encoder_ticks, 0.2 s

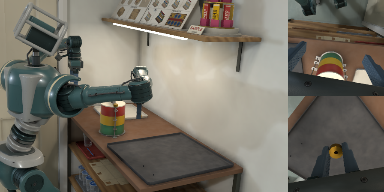R joints 117 63 -108 114 -77 92 -83, 403 -290 190, 0 -2 -100, 75 66 -2, 24. L joints 113 29 -74 121 -58 102 -108, 281 72 296, -1 1 -100, 43 90 0, 110. Torso joints 367. Base. Camera -781 -1447 725, 70 67 -26, 70 -71 5
3382,2770,817,3345,1169,3095,1107,24,3331,2378,1204,3425,1388,3204,824,110,367,0,0,2048

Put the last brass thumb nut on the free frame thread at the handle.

3366,2660,855,3306,1198,3090,1057,19,3331,2379,1204,3426,1388,3203,823,110,367,0,0,2048
